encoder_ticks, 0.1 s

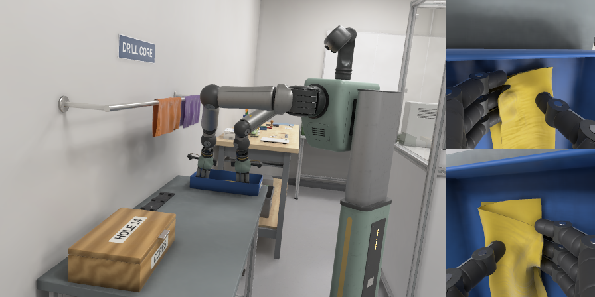R joints 92 -24 -128 66 -77 6 52, 502 50 36, 17 -36 -92, -58 72 -39, 32, tips 0 -26 145, 23 24 147, 0 24 146, -23 23 146. L joints 91 33 -122 82 -36 -2 -94, 665 175 34, 32 -23 -92, 51 -77 37, 32, tips 0 25 145, 23 -23 147, 0 -24 146, -23 -23 147. Torso joints 784. Base. Camera -801 1431 534, 72 -67 -17, -67 -74 7
3091,1780,597,2802,1176,2118,2643,32,0,-26,145,23,24,147,0,24,146,-23,23,146,3081,2422,657,2984,1639,2026,979,32,0,25,145,23,-23,147,0,-24,146,-23,-23,147,784,0,0,2048

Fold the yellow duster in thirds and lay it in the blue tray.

3091,1779,607,2802,1177,2123,2644,32,0,-26,145,23,25,147,0,24,146,-23,24,147,3086,2427,654,2988,1627,2032,979,32,0,26,145,23,-24,147,0,-24,146,-23,-25,147,784,0,0,2048
